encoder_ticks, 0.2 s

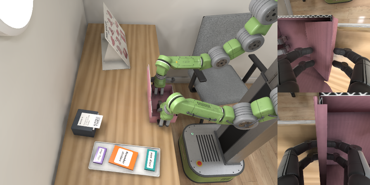R joints -5 -2 38 58 144 112 59, 516 -158 -2, 3 0 -100, 1 100 0, 4, tips 19 -11 129, 18 9 128, -18 9 129, -18 -12 130. L joints -11 2 24 77 161 112 65, 520 42 39, 12 -32 -94, 4 95 -32, 46, tips 18 30 131, 18 -33 131, -18 -30 131, -18 30 131. Torso joints 764. Base. Camera 721 608 976, -7 -61 -79, -100 5 5
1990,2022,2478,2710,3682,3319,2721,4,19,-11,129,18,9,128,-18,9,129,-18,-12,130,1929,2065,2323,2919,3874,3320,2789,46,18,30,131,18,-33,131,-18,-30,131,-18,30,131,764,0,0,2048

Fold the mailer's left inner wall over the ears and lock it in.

1989,2023,2473,2709,3682,3313,2724,0,19,2,119,18,-9,118,-18,-11,116,-18,12,112,1900,2018,2313,2977,3865,3216,2862,40,18,25,131,18,-32,131,-18,-26,131,-18,26,131,764,0,0,2048
